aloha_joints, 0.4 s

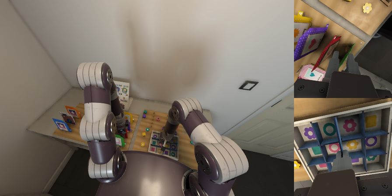R joints -28 25 54 99 2 1 27, 301 -59 904, 0 0 -100, -1 -100 0, 2. L joints 14 29 2 148 6 0 -89, 284 246 1019, 1 0 -100, -93 -36 -1, 20. Torso joints 834. Base. Camera 18 19 1709, 65 14 -74, 21 -98 0
[0.248, 0.511, 0.037, 2.579, 0.106, 0.007, -1.556, 0.21, -0.491, 0.434, 0.951, 1.727, 0.030, 0.025, 0.469, 0.02, 0.834, 0.000, 0.000, 0.000]

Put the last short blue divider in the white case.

[0.245, 0.513, 0.030, 2.584, 0.104, 0.007, -1.550, 0.21, -0.474, 0.436, 0.963, 1.722, 0.044, 0.018, 0.438, 0.00, 0.834, 0.000, 0.000, 0.000]
